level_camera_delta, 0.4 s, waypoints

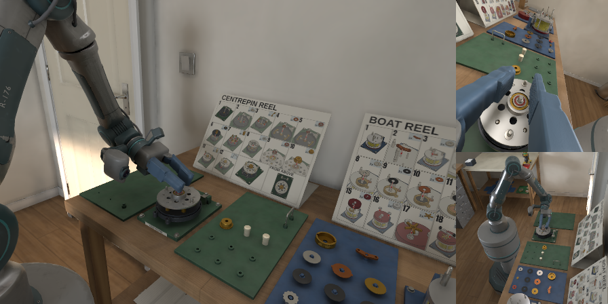R -97 330 588, 79 36 -49, -50 -6 -86, 28. Base. Camera 431, 3 37 93, 100 -7 0

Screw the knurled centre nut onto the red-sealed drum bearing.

R541501483515476545507 B500500500
